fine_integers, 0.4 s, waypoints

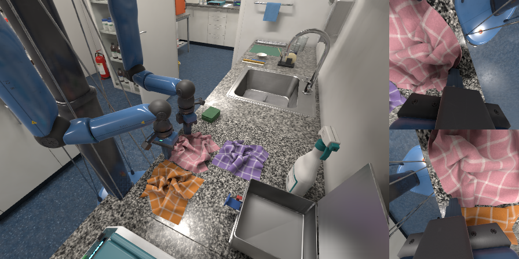R 334 -25 13, 3 0 -100, 100 -3 3, 0. L 353 131 13, 3 -2 -100, -79 61 -3, 0. Base. Camera 614 -431 580, -28 70 -66, 93 38 1
33357,-2511,1342,22353,21771,276,0,35347,13072,1344,-13846,28044,-458,0,0,0,0

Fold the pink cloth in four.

33496,-2558,4114,22357,21762,230,24,35473,13080,4047,-13873,28082,-444,0,26,-14,-3
